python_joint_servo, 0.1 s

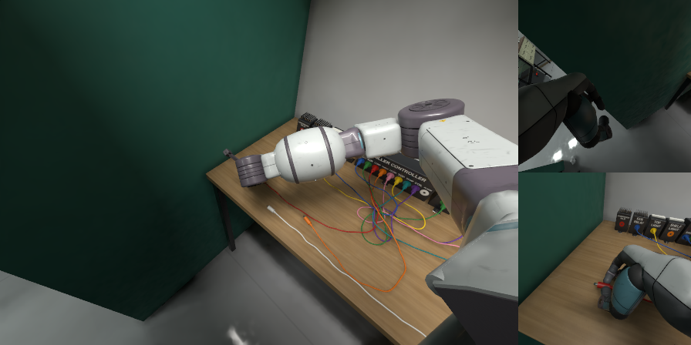R joints 91 52 -100 113 -155 86 -28, 704 -269 28, 40 16 -90, 35 -93 -1, 0, tips 25 44 132, 28 71 135, 9 56 78. L joints 113 87 -66 124 88 -87 51, 538 419 441, -14 -17 -98, -97 -20 17, 6, tips 24 -40 133, 26 -77 135, 9 -54 93. Torso joints 489. Base. Head -27 47. Camera 181 -36 654, 61 -31 -73, -45 -89 0
right.servo_j([1.592, 0.904, -1.752, 1.965, -2.700, 1.507, -0.482])
right.gripper.move(0.000)
right.move_thumb(0.025, 0.044, 0.132)
right.move_index(0.028, 0.071, 0.135)
right.move_middle(0.009, 0.056, 0.078)
left.servo_j([1.971, 1.521, -1.157, 2.162, 1.533, -1.527, 0.897])
left.gripper.move(0.006)
left.move_thumb(0.024, -0.040, 0.133)
left.move_index(0.026, -0.077, 0.135)
left.move_middle(0.009, -0.054, 0.093)
torso.move(0.489)
base.move(0.000, 0.000, 0.000)
head.move(-0.470, 0.821)

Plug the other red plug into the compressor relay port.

right.servo_j([1.614, 0.916, -1.739, 1.990, -2.672, 1.527, -0.501])
right.move_thumb(0.025, 0.047, 0.131)
right.move_index(0.028, 0.067, 0.134)
left.servo_j([1.967, 1.521, -1.160, 2.162, 1.530, -1.523, 0.897])
torso.move(0.491)
